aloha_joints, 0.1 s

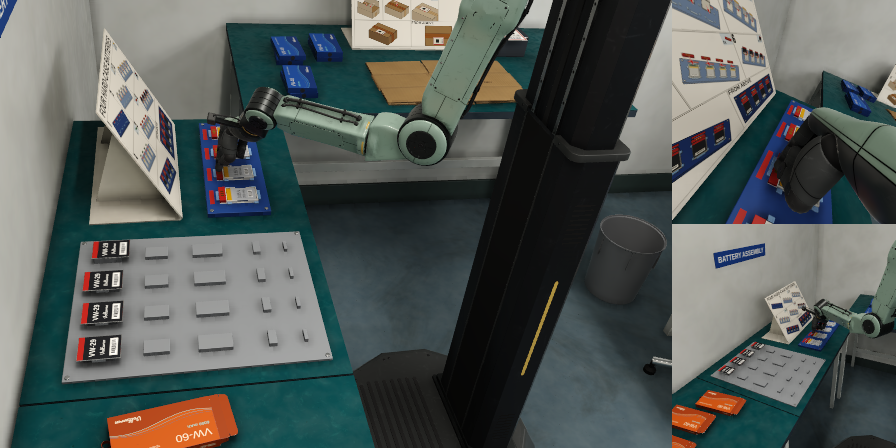R joints 33 6 84 -28 -60 71, 510 -354 29, 27 -1 -96, -1 -100 1, 0, tips 27 52 97, 24 55 148, 8 53 90, -13 49 80. Torso joints 772. Base. Camera 628 1054 911, -23 -77 -59, -97 21 9
[0.576, 0.103, 1.469, -0.482, -1.040, 1.234, 0.00, 0.027, 0.052, 0.097, 0.024, 0.055, 0.148, 0.008, 0.053, 0.090, -0.013, 0.049, 0.080, 0.772, 0.000, 0.000, 0.000]

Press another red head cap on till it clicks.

[0.574, 0.104, 1.465, -0.477, -1.050, 1.229, 0.00, 0.028, 0.053, 0.096, 0.023, 0.059, 0.150, 0.008, 0.053, 0.089, -0.013, 0.049, 0.080, 0.771, 0.000, 0.000, 0.000]
